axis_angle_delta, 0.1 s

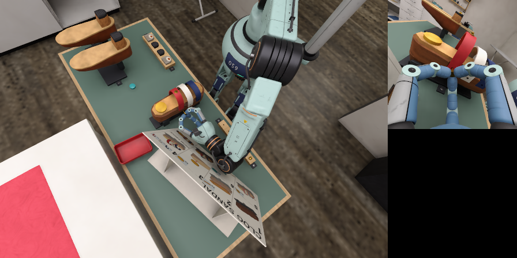R 468 -6 95, -15 -98 -9, -99 15 -1, 7, tips 0 -12 132, 10 6 132, -10 5 132. Base. Camera 708 186 746, -31 -18 -94, -65 75 7

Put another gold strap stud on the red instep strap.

position: 0.2 -0.4 -1.1; rotation: -0.83 0.34 0.43 2.1; gripper: 0.0; thumb: 0.0 0.5 -0.4; index: -0.8 -0.4 -0.6; middle: 0.8 -0.4 -0.6
base: 0.0 0.0 0.0
